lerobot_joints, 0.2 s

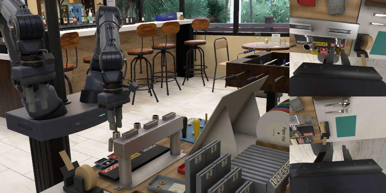R joints 1 15 -22 86 -14 73 -19, 430 -412 311, 0 0 -100, 0 -100 0, 30. L joints -46 63 -10 65 -7 66 44, 476 -152 184, 0 0 -100, 0 -100 0, 21. Torso joints 573. Base. Camera 1292 -952 579, -63 74 -25, 77 64 -4
{"right_j1.pos": 0.9, "right_j2.pos": 14.6, "right_j3.pos": -21.8, "right_j4.pos": 86.0, "right_j5.pos": -14.0, "right_j6.pos": 73.2, "right_j7.pos": -18.6, "right_grip.pos": 27, "left_j1.pos": -46.1, "left_j2.pos": 63.4, "left_j3.pos": -9.9, "left_j4.pos": 64.5, "left_j5.pos": -6.8, "left_j6.pos": 65.6, "left_j7.pos": 44.3, "left_grip.pos": 19, "t1.pos": 573.0, "forward.pos": 0.0, "left.pos": 0.0, "turn_left.pos": 0.0}

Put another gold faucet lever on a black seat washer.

{"right_j1.pos": 0.9, "right_j2.pos": 14.6, "right_j3.pos": -21.8, "right_j4.pos": 86.0, "right_j5.pos": -14.0, "right_j6.pos": 73.2, "right_j7.pos": -18.6, "right_grip.pos": 27, "left_j1.pos": -46.5, "left_j2.pos": 62.0, "left_j3.pos": -9.9, "left_j4.pos": 63.4, "left_j5.pos": -6.7, "left_j6.pos": 68.1, "left_j7.pos": 44.3, "left_grip.pos": 19, "t1.pos": 573.0, "forward.pos": 0.0, "left.pos": 0.0, "turn_left.pos": 0.0}
